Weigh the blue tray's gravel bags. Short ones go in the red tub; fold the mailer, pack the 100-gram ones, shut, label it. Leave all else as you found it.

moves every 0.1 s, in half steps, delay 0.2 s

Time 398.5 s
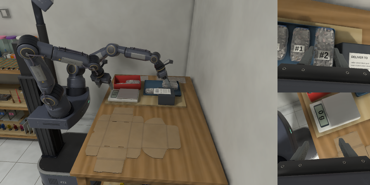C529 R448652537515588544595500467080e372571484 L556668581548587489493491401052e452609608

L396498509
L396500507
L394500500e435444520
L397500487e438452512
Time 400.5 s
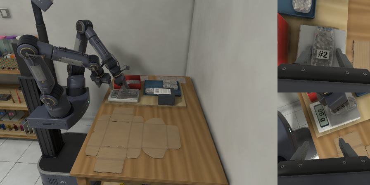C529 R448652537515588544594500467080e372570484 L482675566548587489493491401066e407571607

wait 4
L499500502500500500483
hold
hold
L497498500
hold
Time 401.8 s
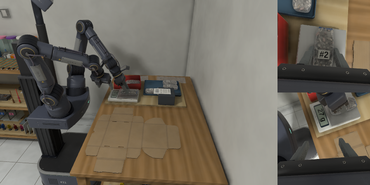C529 R448652537515588544594500467080e372570484 L482675566548587489493491401052e408571607

L551456542
L573482556
L580496563
L579498564
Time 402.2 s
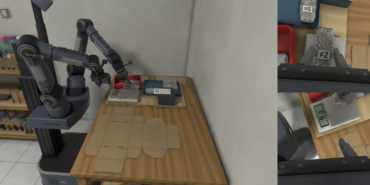C529 R448652537515588544594500467080e372570484 L488667571548587489493491401052e408570614

L579498564
L579498564
L579496564500502500500
L579500562
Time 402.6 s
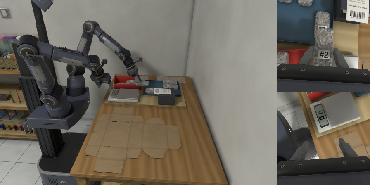C529 R448652537515588544594500467080e372570484 L506666585548587489493491401052e417575620

L574510558
L560522547
L532540528
L509554511
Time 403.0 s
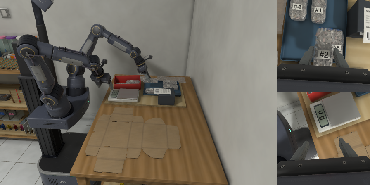C529 R448652537515588544594500467080e372570484 L524668598547587488492491401052e428582626

L500562500
L498554499501500498511
L497532500
hold
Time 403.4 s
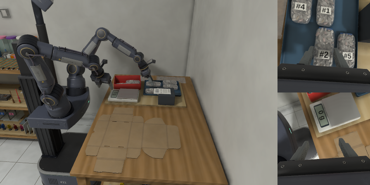C529 R448652537515588544594500467080e372570484 L528679602547587488492491401052e435588626

hold
hold
hold
L498468499
L501436498
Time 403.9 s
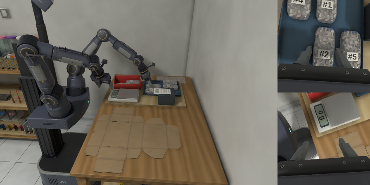C529 R448652537515588544594500467080e372570484 L528683602548587489492492401063e436589626

L515426498
L534438495503498500500
L558464495506498500500
L576488495506500500500
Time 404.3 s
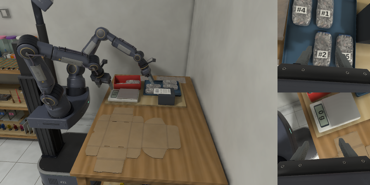C529 R448652537515588544594500467080e372570484 L530672602548587489492492401063e433587626

L585506495506500500500
L588510494507500498503
L583508493507500498500
L576506495507498498500
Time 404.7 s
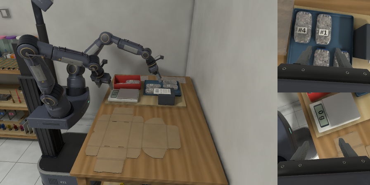C529 R448652537515588544594500467080e372570484 L545669600548588493493496400063e443596621

L552504498
L521500500
hold
hold
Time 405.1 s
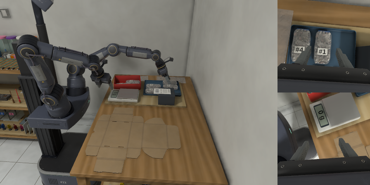C529 R449652537515588544594500467080e372570484 L561671599548588497493500400066e455614613

hold
hold
L502522501
L502546501
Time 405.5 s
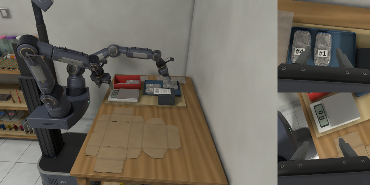C529 R448652537515588544594500467080e372570484 L561671599548588497494500400066e455614613

L500560503
L499554502
L499532502
L497510500
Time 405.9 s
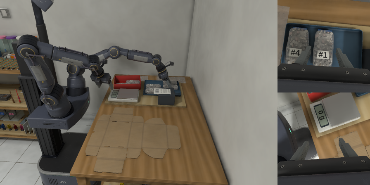C529 R448652537515588544594500467080e372570484 L562681599548588497493500400066e457617613

L497498500
L497498500500502500483
hold
hold
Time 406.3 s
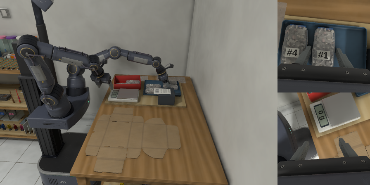C529 R448652537515588544594500467080e372570484 L562684599548587497493500400066e457618613

hold
hold
hold
hold
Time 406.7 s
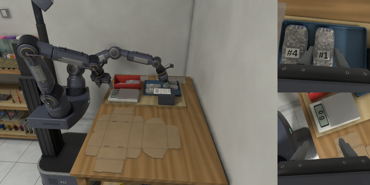C529 R448652537515588544594500467080e372570484 L562684600548588497493500400052e457618614

hold
L497460500
L496424499
L478410491
L455426482
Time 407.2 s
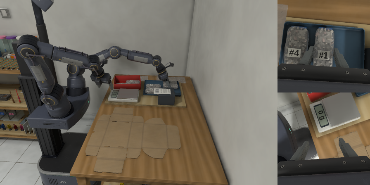C529 R449652537515588544594500467080e372570484 L562679600548588497493500400051e457617614

L429456472
L410482463
L401496461
L398498458
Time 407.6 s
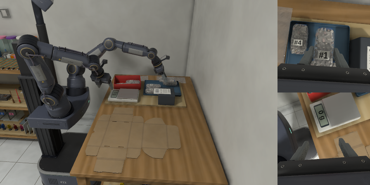C529 R448652537515588544595500467080e372570484 L551666595548587497493500400051e449602614

L398500458
L398500458
L400500460e442456494
L397500457
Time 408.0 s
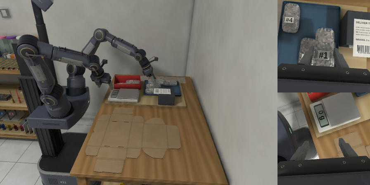C529 R448652537515588544595500467080e372570484 L530666586549587497493500400051e434586613

L398498458
L400498460
L400500460
L402500459
